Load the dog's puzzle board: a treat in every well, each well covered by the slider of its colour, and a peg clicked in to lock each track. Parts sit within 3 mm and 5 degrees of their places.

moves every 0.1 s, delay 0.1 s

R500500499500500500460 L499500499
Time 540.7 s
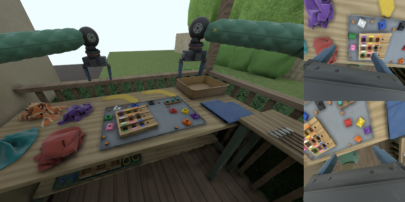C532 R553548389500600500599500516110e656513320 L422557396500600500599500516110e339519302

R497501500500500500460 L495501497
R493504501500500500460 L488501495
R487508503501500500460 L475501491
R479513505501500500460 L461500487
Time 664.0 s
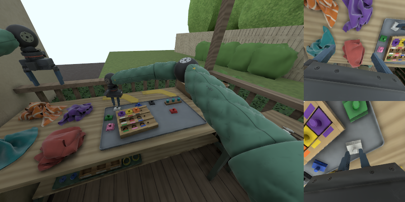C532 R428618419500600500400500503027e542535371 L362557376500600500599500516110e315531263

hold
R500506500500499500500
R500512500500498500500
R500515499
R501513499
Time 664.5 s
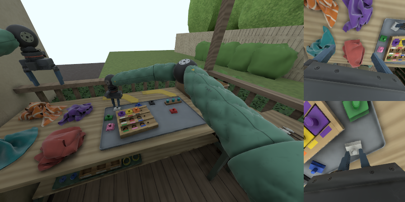C532 R428622419500600500400500501027e542537371 L362557377500600500599500516110e315531263

R501509499
hold
hold
R501499499501500500473
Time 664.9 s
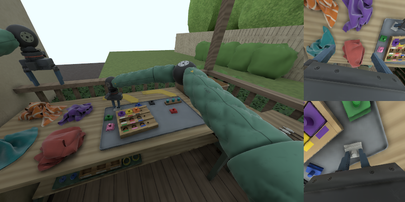C532 R428625419500600500400500501027e541539371 L362557376500600500599500516110e315531263

hold
R501500499500500500500
hold
hold
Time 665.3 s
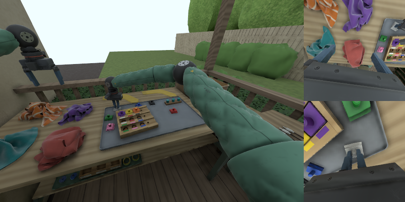C532 R428625419500600500400500501014e541539371 L362557377500600500599500516110e315531263

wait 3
R502491499
R504481498
R510470496500498500500
R518464493500496500500
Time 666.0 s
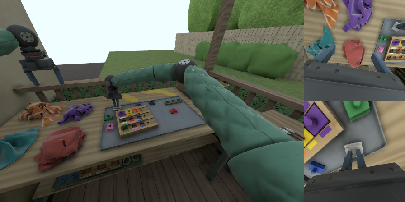C532 R428621418500600500400500501014e542536371 L362557376500600500599500516110e315531263

R527470489500495500500
R536481485500494500500
R544491483499493500500e542488498
R549498482499492500500
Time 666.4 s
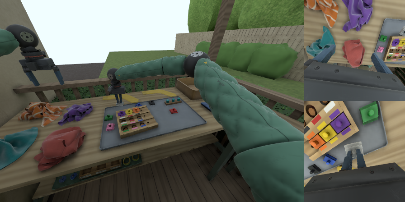C532 R439608414500600501400500493014e555528370 L362557377500600500599500516110e315531263

R549500481500491500500
R550501480500491500500
R550501480499491500500
R550501480499491499500
